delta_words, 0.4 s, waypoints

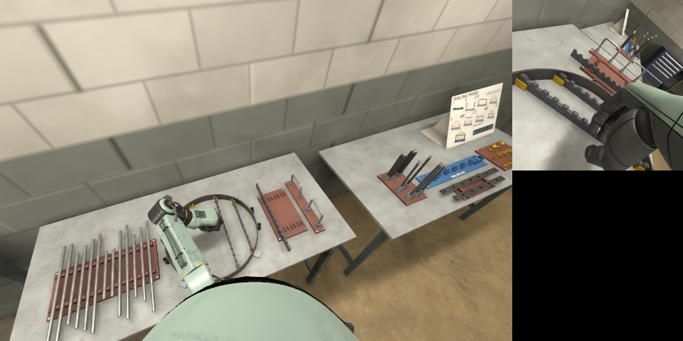R -198 864 440, 2 100 0, 93 -2 37, 16, tips 19 38 148, 31 74 150, 8 73 150, -13 48 80. Head -3 49. Camera 957, 0 75 66, 100 0 0

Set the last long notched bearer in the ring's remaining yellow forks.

R right 142 away 53 tipaway 0 open 1t500500500i500500499r500500500
